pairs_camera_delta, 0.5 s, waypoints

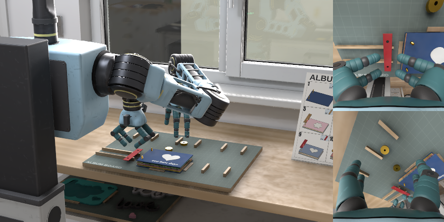R 34 56 1890, -7 96 29, 24 30 -92, 112, tips 19 -66 131, 19 66 131, -19 66 131, -19 -66 131. L -108 119 1809, 1 95 30, 91 12 -39, 28, tips 19 22 109, 19 -22 109, -19 -22 109, -19 22 109. Base. Camera 1513, -1 -95 -30

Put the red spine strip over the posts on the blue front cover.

R: position x=+7 y=+10 z=+19 rotation rx=-0.2 ry=+7.5 rz=+1.9 grip=-1 thumb thumb_x=+0 thumb_y=+0 thumb_z=+0 index index_x=+0 index_y=+0 index_z=+0 middle middle_x=+0 middle_y=+0 middle_z=+0 ring ring_x=+0 ring_y=+0 ring_z=+1 | L: position x=+0 y=+0 z=+0 rotation rx=+0.0 ry=+0.0 rz=-0.1 grip=+1 thumb thumb_x=+0 thumb_y=-1 thumb_z=+0 index index_x=+0 index_y=+0 index_z=+0 middle middle_x=+0 middle_y=+0 middle_z=+0 ring ring_x=+0 ring_y=+0 ring_z=+0 | base forward=+0 left=+0 turn_left=+0.0
